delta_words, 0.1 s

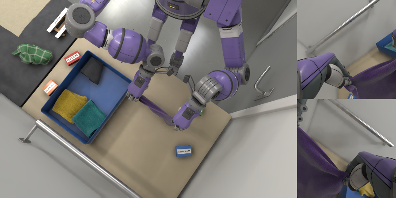R -44 1087 177, -11 98 -15, -58 -18 -80, 1, tips 13 44 121, 19 59 125, 3 60 125, -12 54 122. L 113 1030 63, -11 98 -14, 58 18 80, 0, tips 16 -42 125, 22 -52 126, 3 -51 125, -12 -43 120. Base. Camera 1302, 0 99 15, 100 0 0

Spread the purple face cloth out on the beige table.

R right 1 down 5 away 2 tipaway 0 close 1t505521490i500484493m501490495r500500500 L right 1 down 4 away 1 tipaway 0t504467483i496522490m502508496r500500500 B500500500
